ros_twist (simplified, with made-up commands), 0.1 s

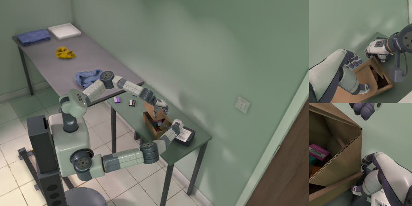R 754 46 878, 19 34 -92, 71 60 37, 56, tips 15 12 125, 24 82 125, 6 82 125, -10 40 66, -21 39 60. L 644 78 1018, 5 0 -100, -100 -5 -5, 62, tips 15 -9 124, 21 -86 126, 4 -86 125, -12 -86 122, -27 -84 111. Base. Camera -37 -1093 2242, 36 68 -64, 91 -40 9

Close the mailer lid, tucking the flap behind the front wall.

right_twist: {linear: {x: -0.017, y: 0.001, z: -0.033}, angular: {x: 0.12, y: -0.15, z: 0.00}}
right_gripper: {position: 0.056}
right_thumb: {thumb_x: 0.000, thumb_y: 0.000, thumb_z: 0.000}
right_index: {index_x: 0.000, index_y: 0.000, index_z: 0.000}
right_middle: {middle_x: 0.000, middle_y: 0.000, middle_z: 0.000}
right_ring: {ring_x: 0.000, ring_y: 0.000, ring_z: 0.000}
right_little: {little_x: 0.000, little_y: 0.000, little_z: 0.000}
left_twist: {linear: {x: 0.001, y: -0.001, z: -0.086}, angular: {x: 0.02, y: -0.09, z: 0.00}}
left_gripper: {position: 0.062}
left_thumb: {thumb_x: 0.000, thumb_y: 0.000, thumb_z: 0.000}
left_index: {index_x: 0.000, index_y: 0.000, index_z: 0.000}
left_middle: {middle_x: 0.000, middle_y: 0.000, middle_z: 0.000}
left_ring: {ring_x: 0.000, ring_y: 0.000, ring_z: 0.000}
left_little: {little_x: 0.000, little_y: 0.000, little_z: 0.000}
cmd_vel: {linear: {x: 0.000, y: 0.000}, angular: {z: 0.00}}
